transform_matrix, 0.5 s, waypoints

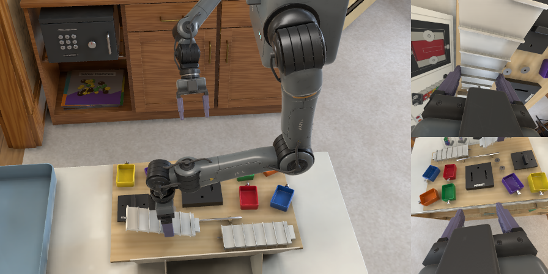R 243 -131 156, -5 71 -71, 100 7 0, 74. L 351 243 90, -7 0 -100, 0 -100 0, 80. Base. Camera 352 1223 1449, -8 -69 -72, -100 9 1
right matrix: -0.047 0.998 -0.046 0.243 0.705 0.066 0.706 -0.131 0.707 0.001 -0.707 0.156; gripper: 0.074
left matrix: 0.997 0.004 -0.074 0.351 0.004 -1.000 0.004 0.243 -0.074 -0.004 -0.997 0.090; gripper: 0.080
base: 0.000 0.000 0.000

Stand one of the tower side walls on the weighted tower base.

right matrix: -0.047 0.998 -0.045 0.244 0.706 0.065 0.706 -0.131 0.707 0.001 -0.707 0.156
left matrix: 0.860 0.001 0.511 0.320 0.003 -1.000 -0.004 0.189 0.511 0.004 -0.860 0.123; gripper: 0.070
